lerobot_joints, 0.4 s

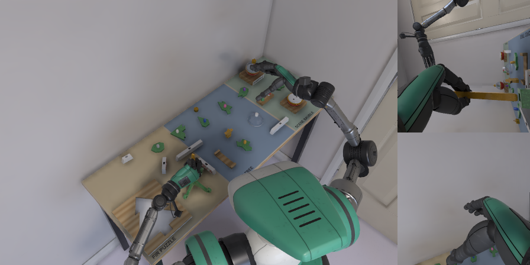R joints 90 58 -27 117 -107 69 -102, 521 -159 481, 41 75 -51, 90 -25 36, 96, tips 15 -12 123, 21 106 124, 4 106 125, -13 107 122, -28 104 102. L joints 17 60 -18 130 132 -18 -129, 494 85 165, 85 -46 -25, 31 83 -46, 0, tips 14 -41 124, 24 -50 126, 6 -49 122, -10 -43 55, -22 -42 50. Torso joints 174. Base. Camera -176 332 1235, 58 -23 -78, -37 -93 0
{"right_j1.pos": 90.4, "right_j2.pos": 58.4, "right_j3.pos": -26.9, "right_j4.pos": 116.6, "right_j5.pos": -107.1, "right_j6.pos": 69.2, "right_j7.pos": -101.8, "right_grip.pos": 100, "right_thumb_x.pos": 15.0, "right_thumb_y.pos": -12.0, "right_thumb_z.pos": 123.1, "right_index_x.pos": 21.1, "right_index_y.pos": 105.6, "right_index_z.pos": 124.2, "right_middle_x.pos": 4.0, "right_middle_y.pos": 106.3, "right_middle_z.pos": 125.3, "right_ring_x.pos": -12.5, "right_ring_y.pos": 106.7, "right_ring_z.pos": 121.6, "right_little_x.pos": -28.1, "right_little_y.pos": 104.4, "right_little_z.pos": 102.2, "left_j1.pos": 17.3, "left_j2.pos": 60.1, "left_j3.pos": -17.7, "left_j4.pos": 130.0, "left_j5.pos": 132.1, "left_j6.pos": -18.1, "left_j7.pos": -128.7, "left_grip.pos": 0, "left_thumb_x.pos": 14.1, "left_thumb_y.pos": -40.5, "left_thumb_z.pos": 123.5, "left_index_x.pos": 24.4, "left_index_y.pos": -50.1, "left_index_z.pos": 125.5, "left_middle_x.pos": 6.4, "left_middle_y.pos": -49.4, "left_middle_z.pos": 122.1, "left_ring_x.pos": -10.1, "left_ring_y.pos": -43.4, "left_ring_z.pos": 55.3, "left_little_x.pos": -22.1, "left_little_y.pos": -42.1, "left_little_z.pos": 50.4, "t1.pos": 174.0, "forward.pos": 0.0, "left.pos": 0.0, "turn_left.pos": 0.0}

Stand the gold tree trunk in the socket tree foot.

{"right_j1.pos": 90.4, "right_j2.pos": 58.4, "right_j3.pos": -26.8, "right_j4.pos": 116.6, "right_j5.pos": -107.1, "right_j6.pos": 69.2, "right_j7.pos": -101.8, "right_grip.pos": 100, "right_thumb_x.pos": 14.9, "right_thumb_y.pos": -12.0, "right_thumb_z.pos": 123.1, "right_index_x.pos": 21.1, "right_index_y.pos": 105.6, "right_index_z.pos": 124.3, "right_middle_x.pos": 3.9, "right_middle_y.pos": 106.3, "right_middle_z.pos": 125.3, "right_ring_x.pos": -12.6, "right_ring_y.pos": 106.7, "right_ring_z.pos": 121.6, "right_little_x.pos": -28.1, "right_little_y.pos": 104.3, "right_little_z.pos": 102.2, "left_j1.pos": 16.3, "left_j2.pos": 59.0, "left_j3.pos": -17.5, "left_j4.pos": 129.5, "left_j5.pos": 131.7, "left_j6.pos": -18.7, "left_j7.pos": -129.7, "left_grip.pos": 0, "left_thumb_x.pos": 18.6, "left_thumb_y.pos": -57.4, "left_thumb_z.pos": 117.4, "left_index_x.pos": 20.0, "left_index_y.pos": -37.9, "left_index_z.pos": 120.6, "left_middle_x.pos": 5.2, "left_middle_y.pos": -47.0, "left_middle_z.pos": 120.1, "left_ring_x.pos": -10.4, "left_ring_y.pos": -42.8, "left_ring_z.pos": 55.5, "left_little_x.pos": -21.6, "left_little_y.pos": -41.6, "left_little_z.pos": 50.7, "t1.pos": 174.0, "forward.pos": 0.0, "left.pos": 0.0, "turn_left.pos": 0.0}
